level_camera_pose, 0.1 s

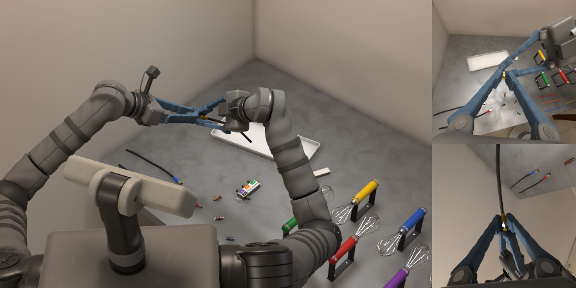R -84 1235 1436, -67 55 51, -7 64 -77, 10. L -115 1218 1425, 74 55 39, 49 -3 -87, 8. Camera 1515, -3 68 73, 100 4 0
R479809609433555551493564423010 L471805606574555539549497413008

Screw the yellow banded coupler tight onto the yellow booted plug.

R479809609433554551493564423000 L471804606573555539562469428023
